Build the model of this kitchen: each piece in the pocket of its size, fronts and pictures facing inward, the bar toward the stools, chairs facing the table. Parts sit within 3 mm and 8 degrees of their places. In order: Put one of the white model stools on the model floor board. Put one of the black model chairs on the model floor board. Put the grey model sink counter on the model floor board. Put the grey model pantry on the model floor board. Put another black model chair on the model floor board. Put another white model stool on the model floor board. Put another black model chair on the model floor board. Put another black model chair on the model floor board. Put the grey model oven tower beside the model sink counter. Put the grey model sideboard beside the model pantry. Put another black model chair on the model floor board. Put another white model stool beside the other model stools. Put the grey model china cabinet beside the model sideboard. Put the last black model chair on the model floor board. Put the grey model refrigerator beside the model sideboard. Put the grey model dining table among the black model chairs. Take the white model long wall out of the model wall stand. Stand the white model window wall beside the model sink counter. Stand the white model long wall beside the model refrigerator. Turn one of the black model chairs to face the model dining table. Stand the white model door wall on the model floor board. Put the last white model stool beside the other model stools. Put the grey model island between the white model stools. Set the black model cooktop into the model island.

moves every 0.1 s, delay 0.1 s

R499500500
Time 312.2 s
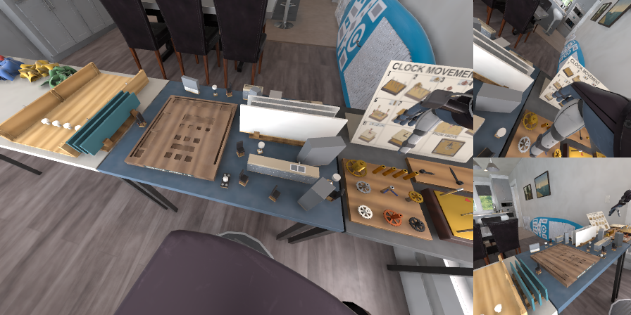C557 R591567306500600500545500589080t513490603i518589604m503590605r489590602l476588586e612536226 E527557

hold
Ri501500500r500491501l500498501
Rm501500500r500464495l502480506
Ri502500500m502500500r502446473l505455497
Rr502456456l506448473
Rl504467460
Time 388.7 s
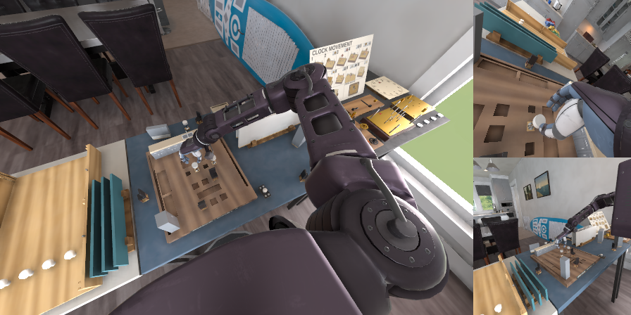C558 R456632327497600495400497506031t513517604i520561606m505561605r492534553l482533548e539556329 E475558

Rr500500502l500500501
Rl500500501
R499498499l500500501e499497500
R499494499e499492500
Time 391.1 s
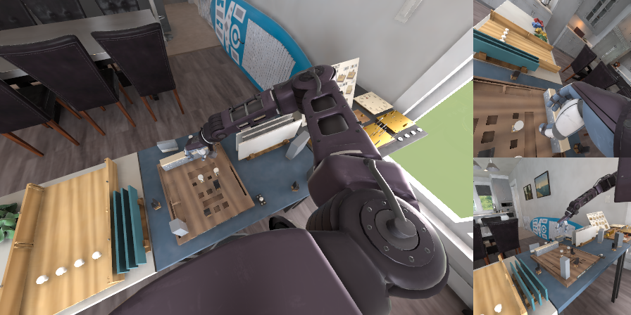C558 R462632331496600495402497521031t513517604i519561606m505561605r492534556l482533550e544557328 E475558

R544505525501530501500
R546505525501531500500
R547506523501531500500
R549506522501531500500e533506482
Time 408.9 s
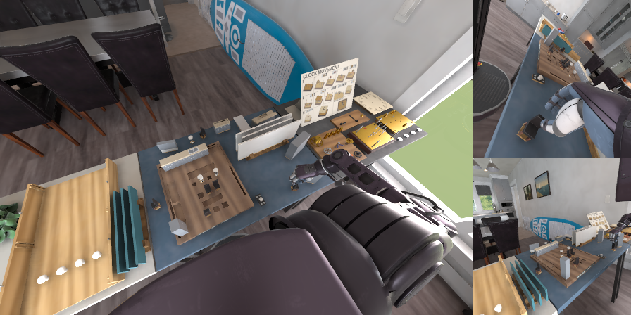C558 R567667318493600500400493500017t513524604i520554605m506554605r491534555l482532550e595594263 E475558

R499510499
R499503500
hold
hold
Rt500504500i500495500m500495500
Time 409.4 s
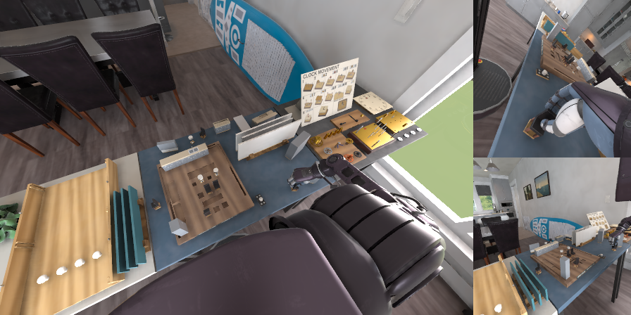C558 R567672318493600500400493500017t513524604i520554605m506554605r491534555l482532550e593597264 E475558

hold
Rt500504500i500494500m500495500
Rt500504500i500494500m500495500
Rt500504500i500494500m500495500
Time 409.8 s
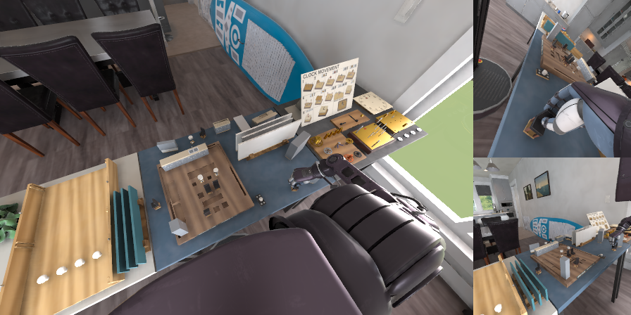C558 R567672318494600500400494500008t513528604i520549606m506549605r491534555l482532550e593597264 E475558

Rt499504500i499494500m500495500
Rt499500500i499497500
Rt500505498i499497498m499498498r500500499
Rt501511496i499495497m499496497r500500498l500501498
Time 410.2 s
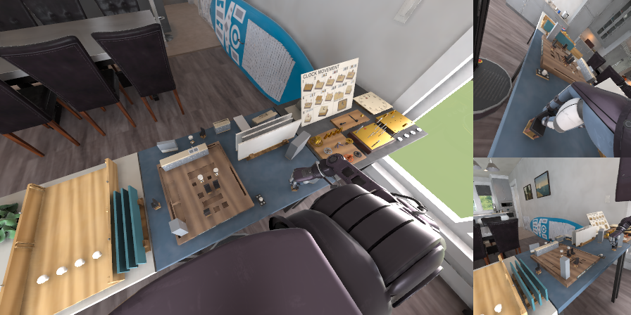C558 R567672318494600500400494500003t512529605i520545606m506545606r491534555l482532550e593597264 E475558

Rt502515494i499496497m499496497l501500498
R498495500500499500500i499497498r500500497l501500498
R496483499500498500500t502513495l501500498
R491473498500494500500t502511496i498494497m500494497r500500498
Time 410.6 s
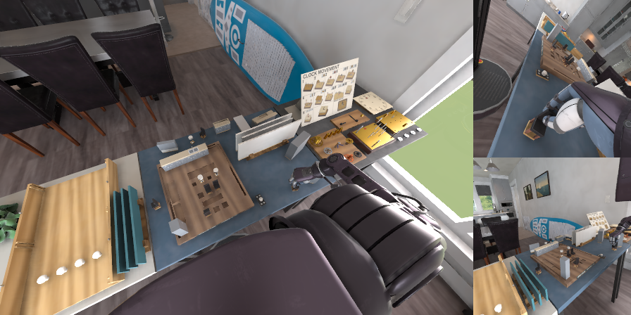C558 R566670318494600500400494499001t513532604i520545606m505546605r492534553l483533547e593597264 E475558

R484470495500489500500i498493497r500500498l500500498
R475473493500483500500e509482512
R467482491499477500500r500500498l500500498e506481523
R460490490499472500500e500485533
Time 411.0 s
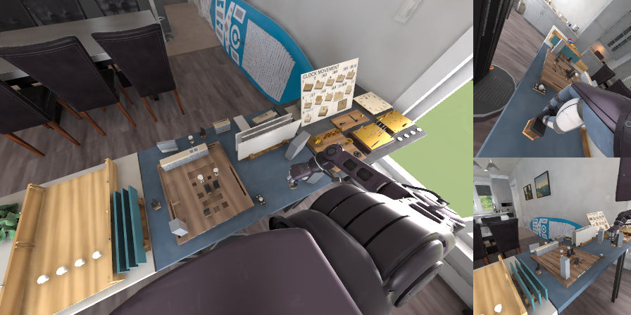C558 R559659316494600499402494480001t513532604i520545606m506546605r492534551l482533545e598590265 E475558

R457495489500470500500r500501498l500501499e493492537
R456498488500469501500e486500536
R456500488500468501500e479508534
R456500488500468500500e474513533
